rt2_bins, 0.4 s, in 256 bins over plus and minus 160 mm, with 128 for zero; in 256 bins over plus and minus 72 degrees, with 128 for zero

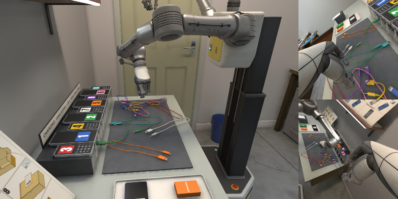R 478 -168 519, -12 12 -99, 72 69 0, 23, tips 15 31 134, 25 70 135, 6 71 135, -11 71 131. L 547 236 104, 0 0 -100, 31 -95 0, 12, tips 16 -30 122, 18 -69 123, 7 -47 80, -11 -43 71. Base. Camera 516 1117 487, -1 -91 -41, -100 1 0

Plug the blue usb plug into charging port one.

0 128 128 128 128 128 128 198 128 128 128 128 128 128 128 128 128 128 128 128 154 109 128 128 127 182 227 128 128 128 128 126 129 127 128 129 128 128 128 128 128 128
